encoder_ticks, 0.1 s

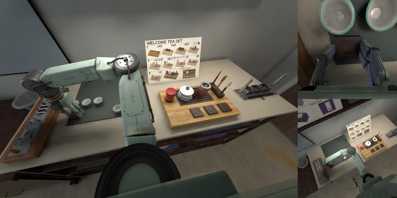R joints 6 104 -95 97 -77 84 94, 615 355 29, 0 0 -100, -8 -100 0, 57. Torso joints 604. Base. Head -11 50. Camera 232 -15 529, 63 -12 -77, -19 -98 0
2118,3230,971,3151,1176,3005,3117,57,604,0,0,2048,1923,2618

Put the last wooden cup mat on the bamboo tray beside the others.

2123,3239,981,3153,1185,3012,3116,51,604,0,0,2048,1923,2618
